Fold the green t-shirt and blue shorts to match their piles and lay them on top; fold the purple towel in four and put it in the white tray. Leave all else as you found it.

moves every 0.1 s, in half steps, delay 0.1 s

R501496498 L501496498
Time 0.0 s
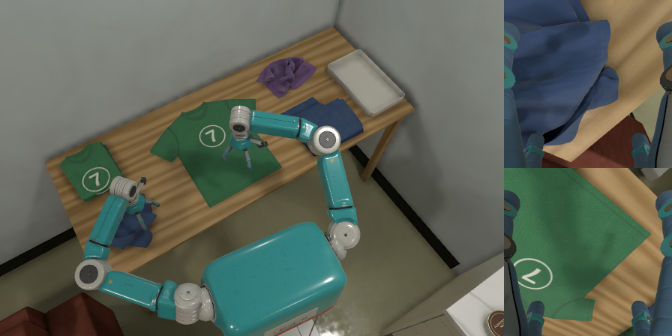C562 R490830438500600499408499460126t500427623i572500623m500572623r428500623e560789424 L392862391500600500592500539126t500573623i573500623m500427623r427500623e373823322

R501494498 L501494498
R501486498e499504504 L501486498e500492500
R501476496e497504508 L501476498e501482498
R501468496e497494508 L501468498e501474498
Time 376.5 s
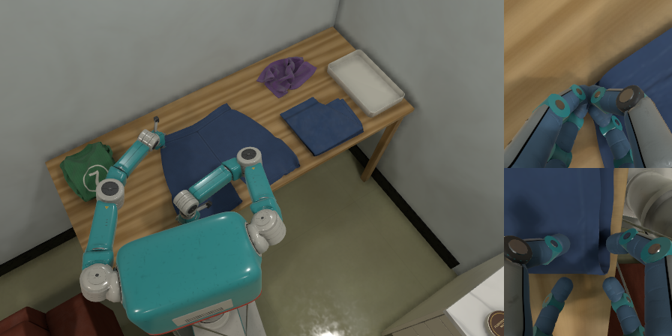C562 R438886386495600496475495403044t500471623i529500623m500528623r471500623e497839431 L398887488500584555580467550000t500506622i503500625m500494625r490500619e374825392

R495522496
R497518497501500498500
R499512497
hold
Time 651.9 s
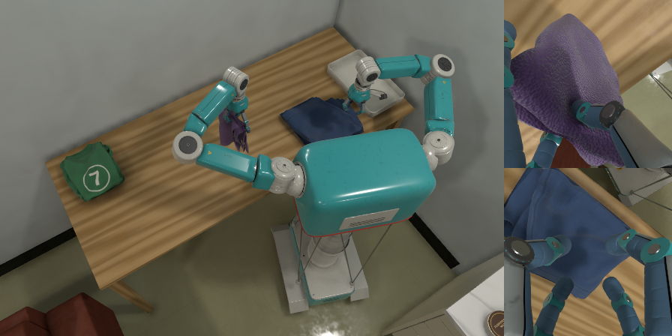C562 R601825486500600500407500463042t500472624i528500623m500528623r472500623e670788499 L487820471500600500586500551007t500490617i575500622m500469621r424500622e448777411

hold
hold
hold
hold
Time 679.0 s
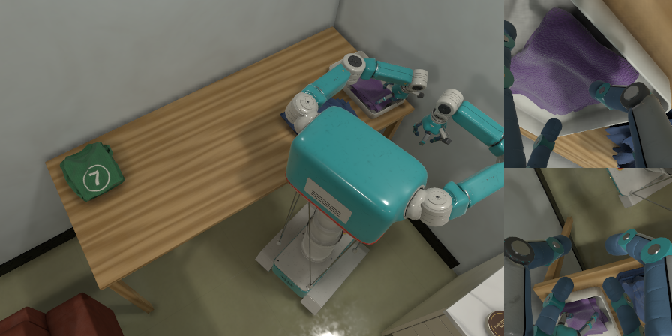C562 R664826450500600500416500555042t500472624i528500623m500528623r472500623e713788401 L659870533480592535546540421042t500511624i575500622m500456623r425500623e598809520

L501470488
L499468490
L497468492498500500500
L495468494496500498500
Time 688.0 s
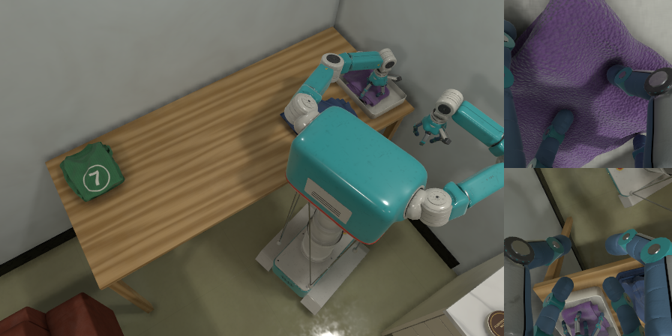C562 R664826450500600500416500555042t500472624i528500623m500528623r472500623e713788401 L647887555500600500550500413045t500530624i575500622m500472623r425500623e580818530

L489500517
L489500517
L489500515
L489500513
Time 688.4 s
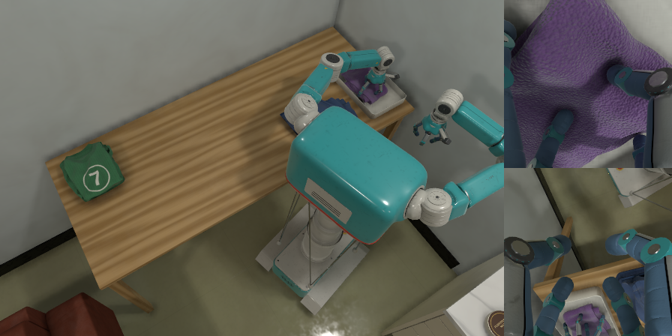C562 R664826450500600500416500555042t500472624i528500623m500528623r472500623e713788401 L646887558500600500550500413045t500530624i575500622m500472623r425500623e580818531

L489500513
L491500511
L493500507
hold
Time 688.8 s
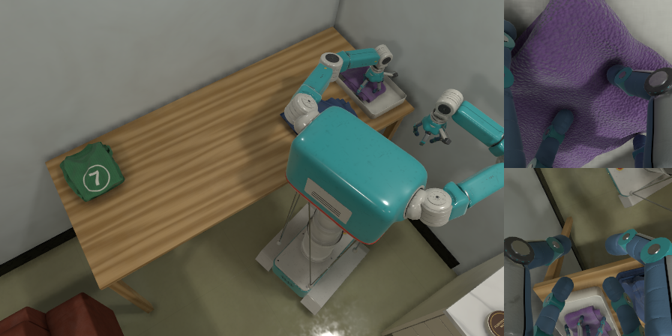C562 R664826450500600500416500555042t500472624i528500623m500528623r472500623e713788401 L644887561500600500550500413045t500530624i575500622m500472623r425500623e579818531

hold
hold
Lt500484501m500509502
Lt500481499m500510501
Lt500479497m500512500
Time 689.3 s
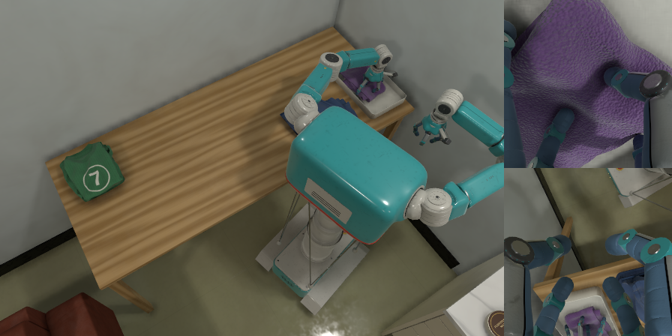C562 R664826450500600500416500555042t500472624i528500623m500528623r472500623e713788401 L644887561500600500550500413036t500523625i575500622m500474624r425500623e579818531

Lt500479493m500515497
Lm500516496
Lm500516494
Lm500517493
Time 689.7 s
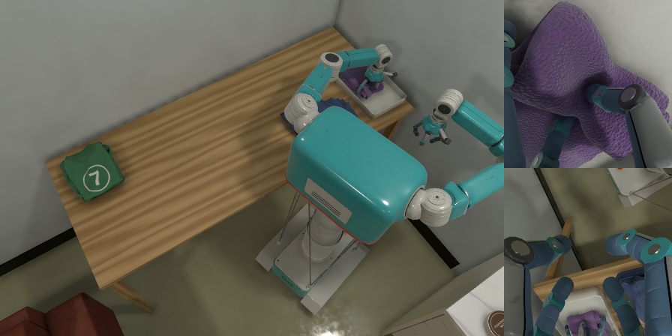C562 R664826450500600500416500555042t500472624i528500623m500528623r472500623e713788401 L644887561500600500550500413014t500507622i575500622m500479625r425500623e579818531

Lt500491495m500518493
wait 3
L500498498
L500496498
L500492498
L500488496m500518493
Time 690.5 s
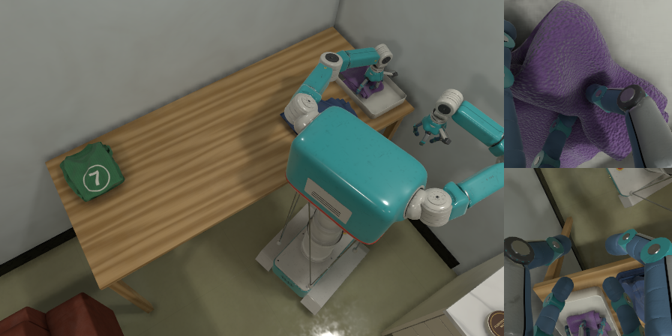C562 R664826450500600500416500555042t500472624i528500623m500528623r472500623e713788401 L644886561500600500550500413014t500507622i575500622m500480625r425500623e579818531

L500486496
L502484496
L502484496m500518492
L502484496m500518492
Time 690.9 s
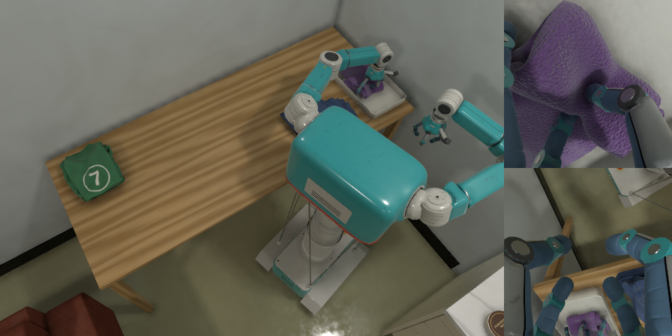C562 R664826450500600500416500555042t500472624i528500623m500528623r472500623e713788401 L644884560500600500550500413012t500507623i575500622m500481625r425500623e578817532

L502484496
L501486494m500518492
L501486494
L501486494
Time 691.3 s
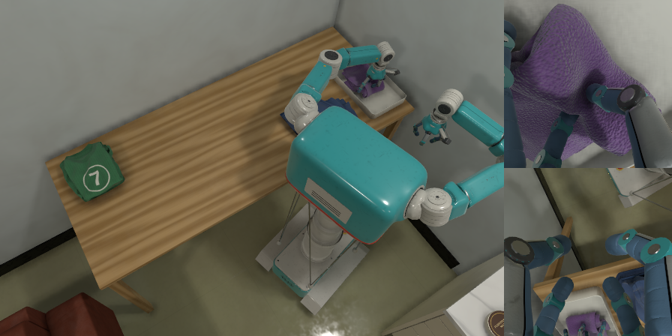C562 R664826450500600500416500555042t500472624i528500623m500528623r472500623e713788401 L645881560500600500550500413012t500507623i575500622m500482625r425500623e578815532

L503486492
L503488492e496504498
L503488494
L501492494
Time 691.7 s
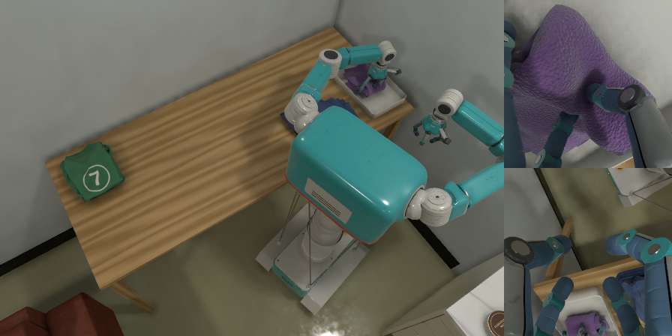C562 R664826450500600500416500555042t500472624i528500623m500528623r472500623e713788401 L646879558500600500550500413012t500507623i575500622m500482625r425500623e578815532

hold
hold
L498496498
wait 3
L500498498
L500500498
L500504496
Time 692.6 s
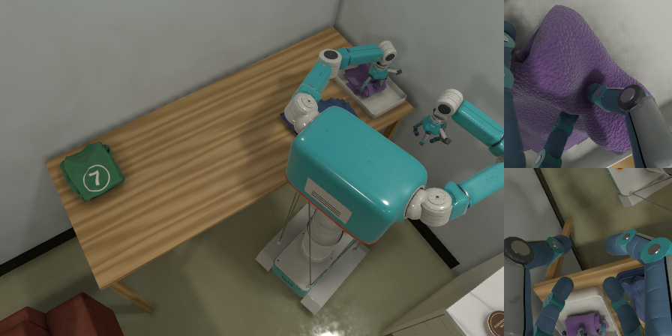C562 R664826450500600500416500555042t500472624i528500623m500528623r472500623e713788401 L646879558500600500550500413012t500507623i575500622m500482625r425500623e578815532

L500506496
L500508496
L500510498
L500510498
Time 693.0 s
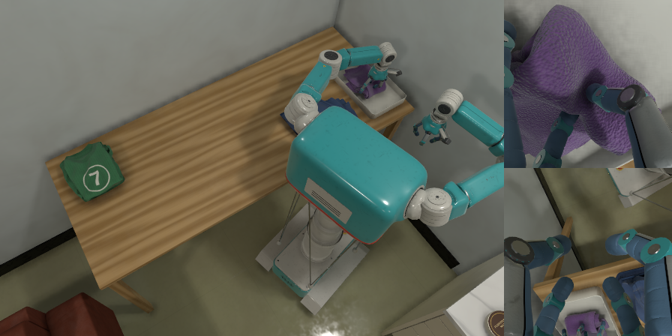C562 R664826450500600500416500555042t500472624i528500623m500528623r472500623e713788401 L646880557500600500550500413012t500507623i575500622m500482625r425500623e578816532

L500508498
L500508498
L498510500
L498510500
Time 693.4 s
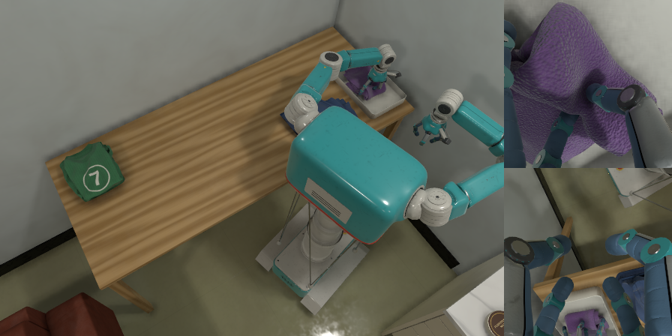C562 R664826450500600500416500555042t500472624i528500623m500528623r472500623e713788401 L646883557500600500550500413012t500507623i575500622m500482625r425500623e579817531

L496508500m500518492
L496508502
L496508502
L498506500
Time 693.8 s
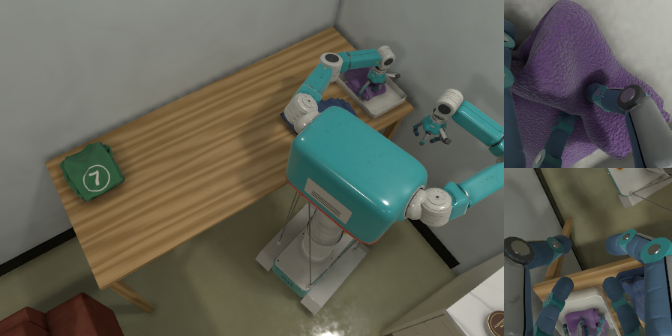C562 R664826450500600500416500555042t500472624i528500623m500528623r472500623e713788401 L646885558500600500550500413012t500507623i575500622m500482625r425500623e579818531

L498506500m500518491
L496504500
hold
hold
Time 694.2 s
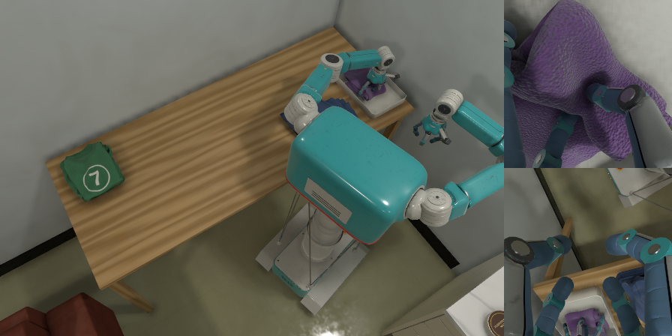C562 R664826450500600500416500555042t500472624i528500623m500528623r472500623e713788401 L646886558500600500550500413011t500508623i575500622m500483625r425500623e580819531

hold
Lt500513500m500491499
Lt500514499
Lt500516500m500491499
Lt500517501m500489500
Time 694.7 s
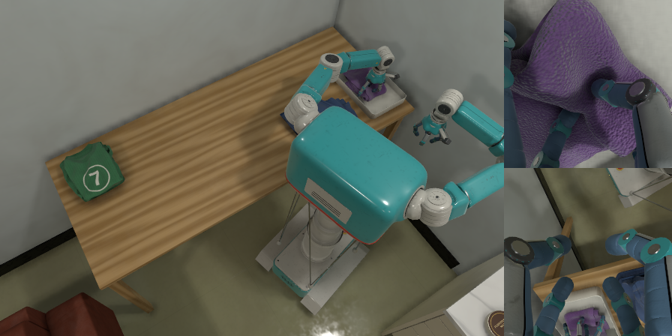C562 R664826450500600500416500555042t500472624i528500623m500528623r472500623e713788401 L646886558500600500550500413023t500516622i575500622m500480624r425500623e579819531

Lm500489500
hold
hold
hold
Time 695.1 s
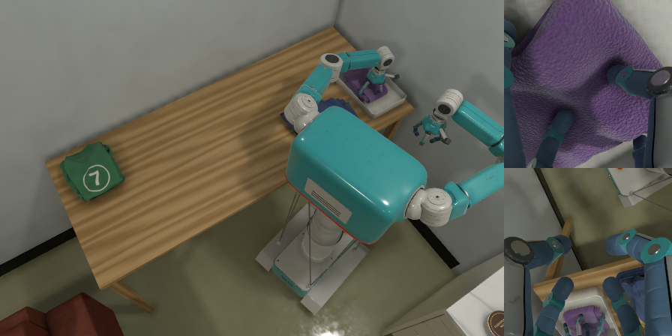C562 R664826450500600500416500555042t500472624i528500623m500528623r472500623e713788401 L646887558500600500550500413046t500531623i575500622m500471623r425500623e579819531

hold
L500494500
L500488500
L500480498
L498472500
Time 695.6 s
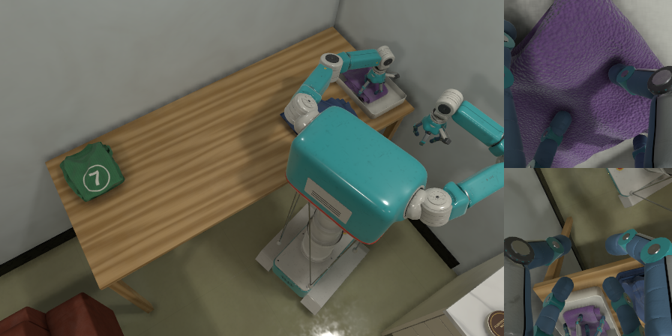C562 R664826450500600500416500555042t500472624i528500623m500528623r472500623e713788401 L646886558500600500550500413049t500532623i575500622m500469623r425500623e579818531

L498466500
L498464502
L495462507
L489464513
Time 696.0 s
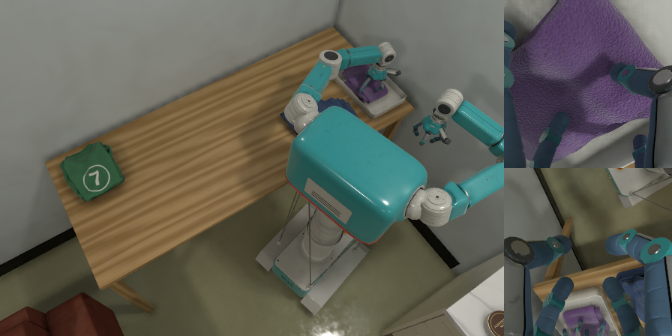C562 R664826450500600500416500555042t500472624i528500623m500528623r472500623e713788401 L646880558500600500550500413052t500533623i575500622m500467623r425500623e578815532

L486468521
L482470526
L481476530
L479484532
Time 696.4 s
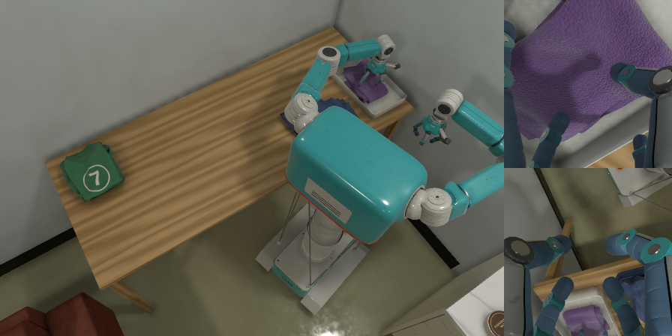C562 R664826450500600500416500555042t500472624i528500623m500528623r472500623e713788401 L643873563500600500550500413052t500533623i575500622m500467623r425500623e576812534

L481492530
L481496530
L481496530
L481496530
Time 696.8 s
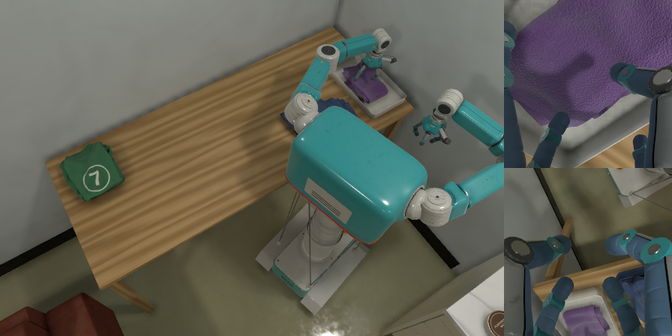C562 R664826450500600500416500555042t500472624i528500623m500528623r472500623e713788401 L639872570500600500550500413052t500533623i575500622m500467623r425500623e575811534

L482496526
L484498522
L488498517
L493496511
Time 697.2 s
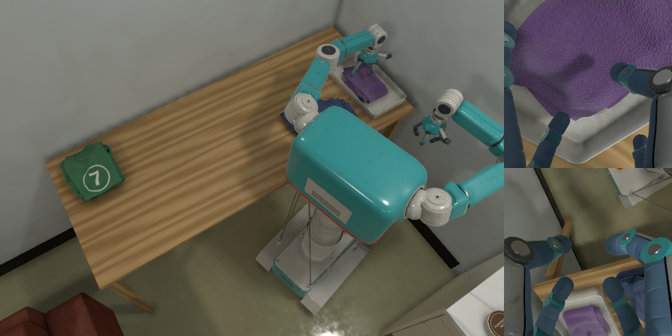C562 R664826450500600500416500555042t500472624i528500623m500528623r472500623e713788401 L635872576500600500550500413052t500533623i575500622m500467623r425500623e576810534

L496496504
hold
hold
hold
L495496494 B502499500
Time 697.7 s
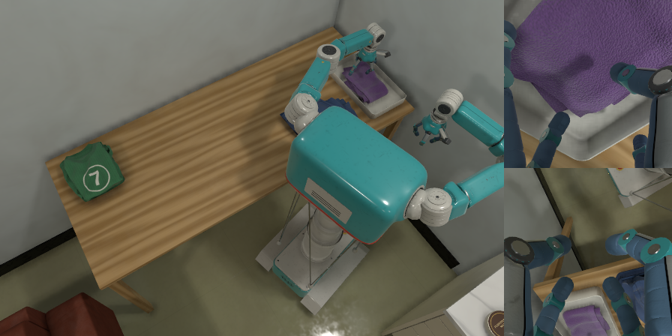C562 R664826450500600500416500555042t500472624i528500623m500528623r472500623e713788401 L634872578500600500550500413052t500533623i575500622m500467623r425500623e576810534

L491496491 B505499500
L487498489 B508499500
L484498483 B510499500
R498496500 L478496480 B512499502
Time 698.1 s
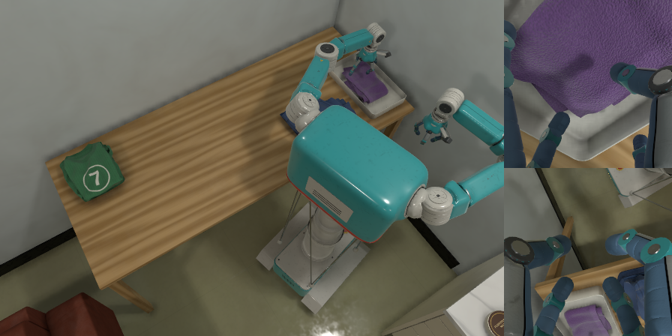C562 R665826451500600500417500555042t500472624i528500623m500528623r472500623e715788402 L635872577500600500550500413052t500533623i575500622m500467623r425500623e574810537

R496496500 L474496480500498500500 B513499503
R496498502500498500500 L476498484 B513499504
L481498486 B511499504
L487496487 B509499504
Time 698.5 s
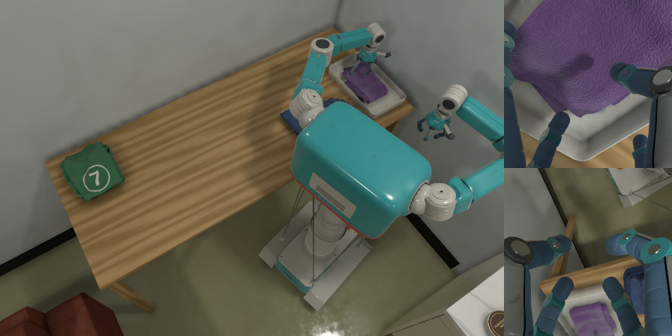C562 R669826455500600500416500555042t500472624i528500623m500528623r472500623e718788406 L635872577500600500550500413052t500533623i575500622m500467623r425500623e570810544

L489496489 B506499504
R498496498
hold
R498496496 L500494498
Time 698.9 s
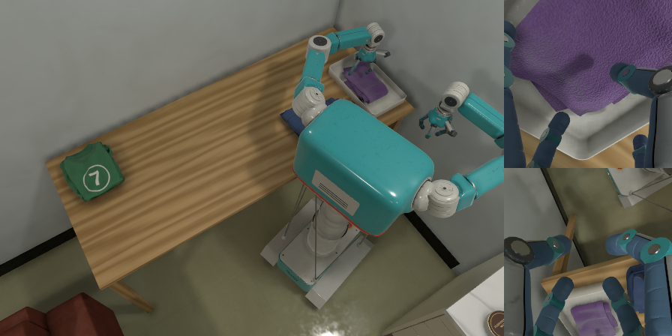C562 R671826458500600500416500554042t500472624i528500623m500528623r472500623e720788408 L634872578500600500551500414052t500533623i575500622m500467623r425500623e568810547

R500498496 L506496497
R502498498500502500500
R500498498
hold
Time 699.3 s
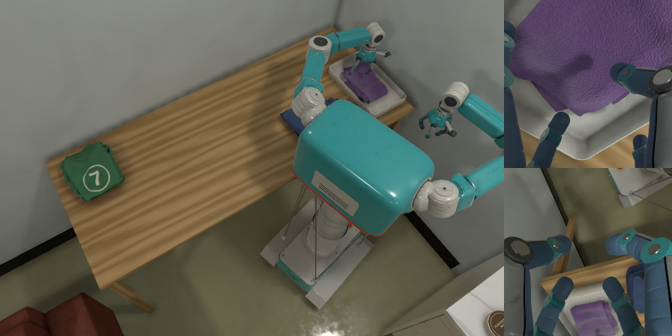C562 R671826457500600500416500554042t500472624i528500623m500528623r472500623e720788408 L634872578500600500551500414052t500533623i575500622m500467623r425500623e569810546

hold
hold
Lt500499500m500501500
Lt500495500m500505500
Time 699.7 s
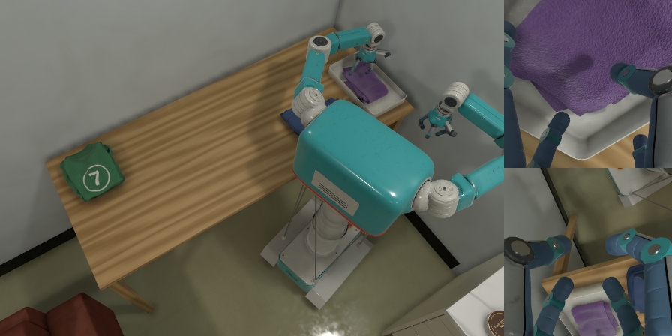C562 R671826457500600500416500555042t500472624i528500623m500528623r472500623e720788408 L634872578500600500551500414052t500533623i575500622m500467623r425500623e569810546

hold
hold
hold
hold
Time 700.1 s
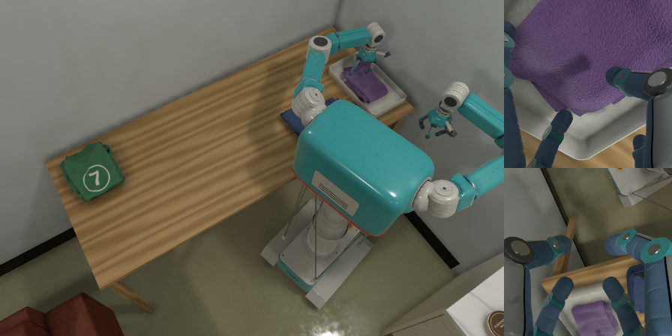C562 R671826457500600500416500555042t500472624i528500623m500528623r472500623e720788408 L634872578500600500551500414043t500528623i575500622m500472623r425500623e568810546

hold
hold
hold
hold
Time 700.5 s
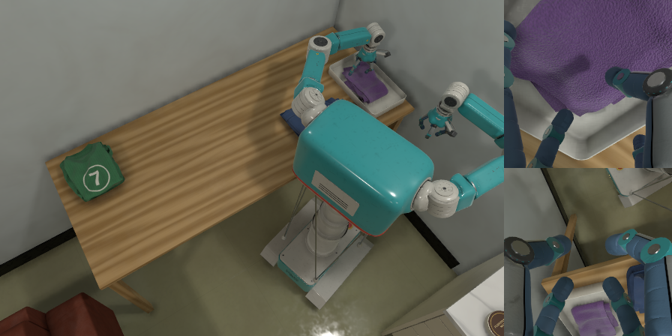C562 R671826457500600500416500555042t500472624i528500623m500528623r472500623e720788408 L634872577500600500551500414043t500528623i575500622m500472623r425500623e568810546

L498500502
L498504504498500498500
L499508508
L497512510496500498500
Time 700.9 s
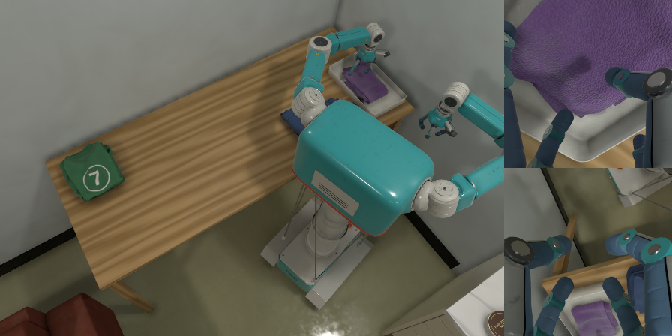C562 R671826457500600500416500555042t500472624i528500623m500528623r472500623e720788408 L634873578501600499551499414043t500528623i575500622m500472623r425500623e569811546

L497516512496500496500
L497518512496502496500
L497518510496502496500
L497518508496500496500
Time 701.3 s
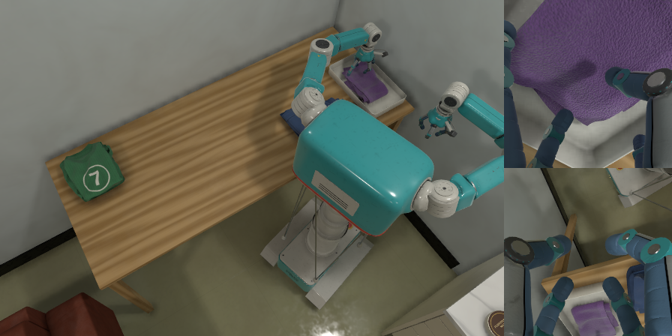C562 R671826457500600500416500555042t500472624i528500623m500528623r472500623e720788408 L634877581502600496550495414043t500528623i575500622m500472623r425500623e571813545

L497520508496500498500
L497520506496500498500
L498520504
L496518502498500498500
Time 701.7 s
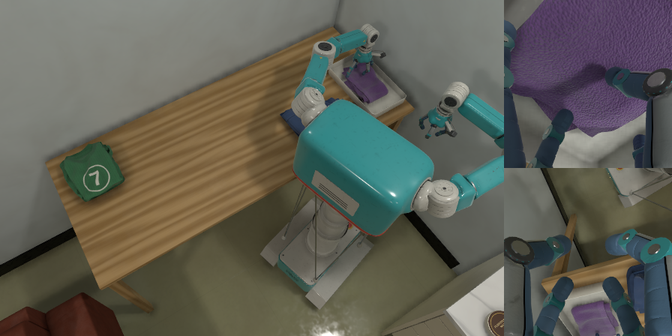C562 R671826457500600500416500555042t500472624i528500623m500528623r472500623e720788408 L633882583504600492550491414043t500528623i575500622m500472623r425500623e573816544

L498512500
L498506500
hold
L498498500
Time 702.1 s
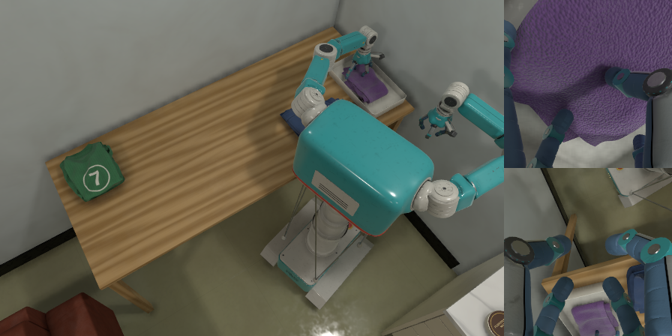C562 R671826457500600500416500555042t500472624i528500623m500528623r472500623e720788408 L633885583505600491550490414043t500528623i575500622m500472623r425500623e575817543

hold
hold
L498498498
hold
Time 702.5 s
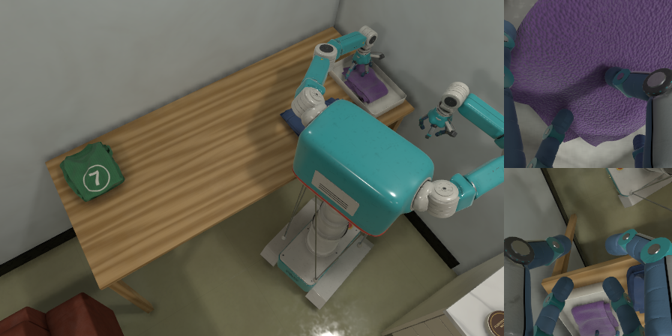C562 R671826457500600500416500555042t500472624i528500623m500528623r472500623e720788408 L633885583505600492550490414043t500528623i575500622m500472623r425500623e575817543

L496498500
L496498502
L496500504
L496504504
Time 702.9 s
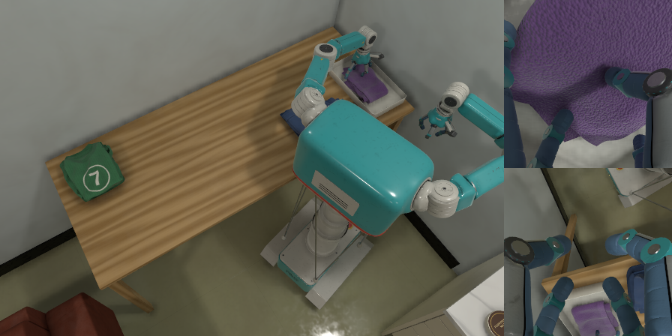C562 R671826457500600500416500555042t500472624i528500623m500528623r472500623e720788408 L633885584504600492550490414043t500528623i575500622m500472623r425500623e575818543

L496506504
L496508502
L498508500
L498508500
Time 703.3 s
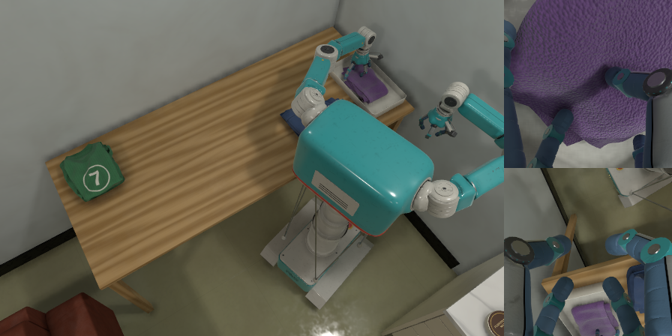C562 R671826457500600500416500555042t500472624i528500623m500528623r472500623e720788408 L632887585505600491550490414043t500528623i575500622m500472623r425500623e576818543

hold
hold
L498502498
hold
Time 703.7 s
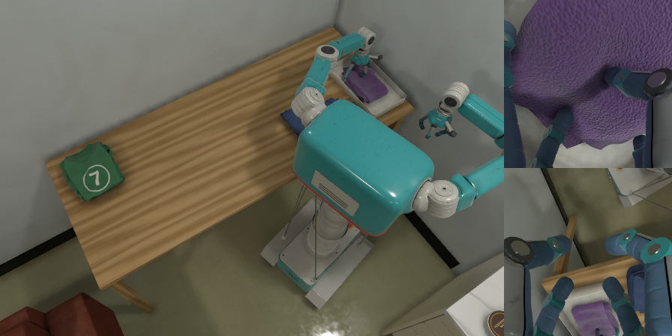C562 R671826457500600500416500555042t500472624i528500623m500528623r472500623e720788408 L633888585505600491550490414042t500528623i575500622m500472623r425500623e577819542

L498502500500500500500
hold
hold
Lt500485501m500509502
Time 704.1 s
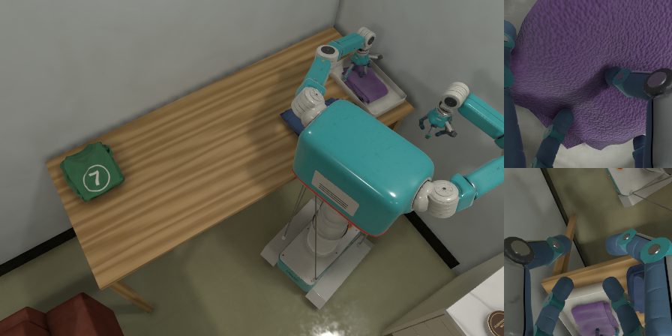C562 R671826457500600500416500555042t500472624i528500623m500528623r472500623e720788408 L633888585505600491550490414042t500528623i575500622m500473623r425500623e577819542

Lt500482499m500511500
Lt500480497m500512499
Lt500479493m500515496
Lm500514496
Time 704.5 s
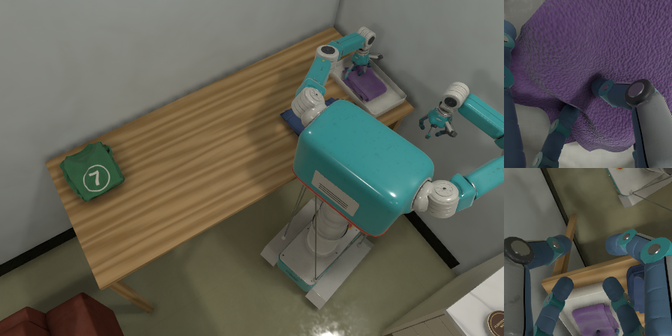C562 R671826457500600500416500555042t500472624i528500623m500528623r472500623e720788408 L633887585505599491550490414018t500512623i575500622m500481624r425500623e577819542

Lm500515495
L496504498m500516494
hold
Lm500516493
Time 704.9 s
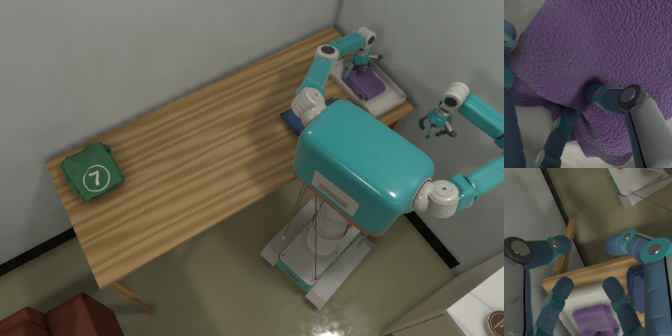C562 R671826457500600500416500555042t500472624i528500623m500528623r472500623e720788408 L633887585505600492550490414011t500507622i575500622m500483624r425500623e577819542

Lm500517493
hold
hold
L498502498m500517492
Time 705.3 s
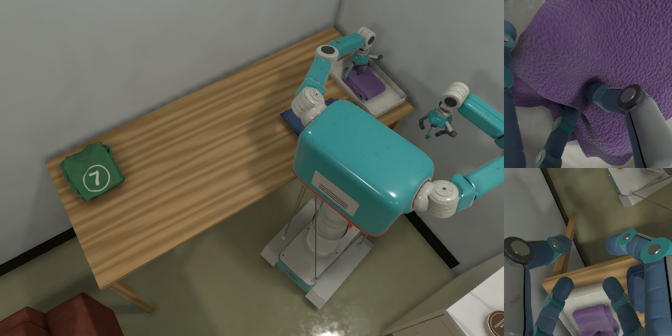C562 R671826457500600500416500555042t500472624i528500623m500528623r472500623e720788408 L633887585505600492550490414011t500507623i575500622m500484625r425500623e577819542

L498500496
L498498496
L498496496m500517492
L500492496
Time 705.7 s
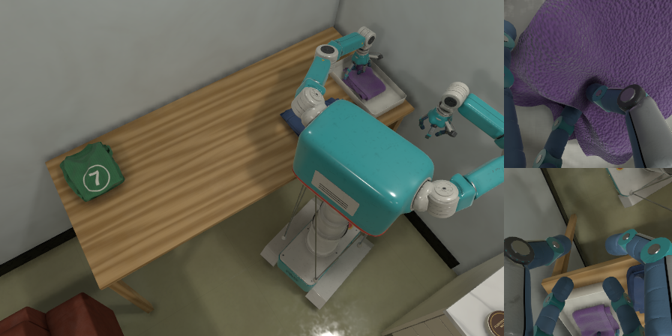C562 R671826457500600500416500555042t500472624i528500623m500528623r472500623e720788408 L633887585505600492550490414010t500507623i575500622m500484625r425500623e576818542

L500488496m500517492
L500484496m500517492
L501482494m500517492
L501480494
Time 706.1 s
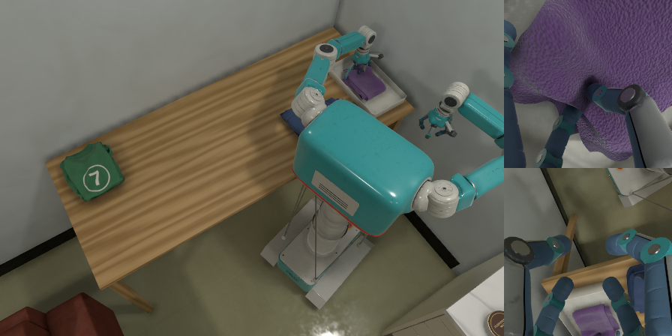C562 R671826457500600500416500555042t500472624i528500623m500528623r472500623e720788408 L633885584505600491550490414009t500508623i575500622m500485624r425500623e575818543

L502480496
L501480494
L503482492
L503482492502500500500
